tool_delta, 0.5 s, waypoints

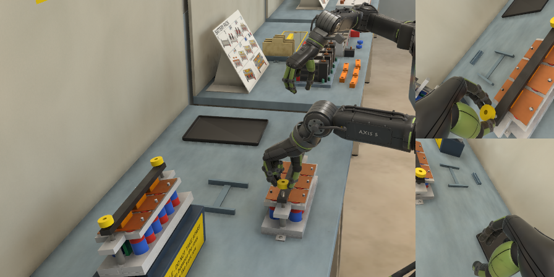R 274 622 1786, 1 100 0, -94 1 -35, 36, tips 15 21 124, 24 72 126, 6 73 125, -10 41 66, -22 40 59. L 156 676 1250, 0 100 0, 77 0 -64, 21, tips 15 -28 124, 24 -65 126, 6 -65 125, -10 -43 56, -22 -41 51. Base. Camera 822, -2 40 91, 100 4 0

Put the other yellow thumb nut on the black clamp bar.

R500500500500500500499t499500500i500499500r500499500l500500500 L499499508501499500485t502478493i498512496m500510496r500500500l500500500 B500500500
